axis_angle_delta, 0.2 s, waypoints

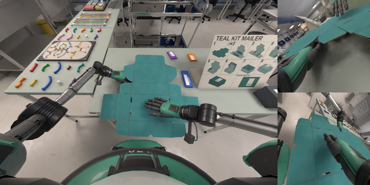R 294 -122 787, 6 12 -99, 54 83 13, 29, tips 55 104 74, 27 144 97, 5 153 102, -18 145 98, -40 123 85. L 542 91 741, 1 -31 -95, -2 95 -31, 30, tips 55 -104 75, 27 -144 96, 4 -154 102, -17 -145 97, -40 -124 85. Base. Head 0 50. Camera 129 0 1281, 54 0 -84, 0 -100 0

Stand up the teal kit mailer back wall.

right position: 0.9 3.4 0.4; rotation: -0.20 0.10 -0.97 9.8; thumb: 0.0 0.0 0.0; index: 0.0 0.0 0.0; middle: 0.0 0.1 0.0; little: 0.0 0.0 0.0
left position: 0.0 0.0 0.0; thumb: 0.0 0.0 0.0; middle: 0.0 0.0 -0.1; ring: 0.0 0.0 0.0; little: 0.0 -0.1 -0.1
base: 0.0 0.0 0.0
